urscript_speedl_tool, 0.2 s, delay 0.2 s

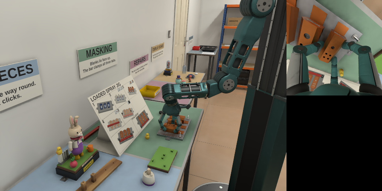R 151 565 991, 1 100 1, -38 2 -92, 52, tips 0 -40 153, 27 16 151, -27 16 151. Base. Camera 601, 0 36 93, 100 0 0

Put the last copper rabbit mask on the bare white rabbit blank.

speedl(in_tool([0.001, 0.003, -0.005, 0.00, 0.00, 0.00]), a=5)
rq_move(161)
set_thumb([0.000, -0.028, 0.004])
set_index([0.013, 0.008, 0.003])
set_middle([-0.021, 0.011, 0.003])
set_base([0.000, 0.000, 0.00])
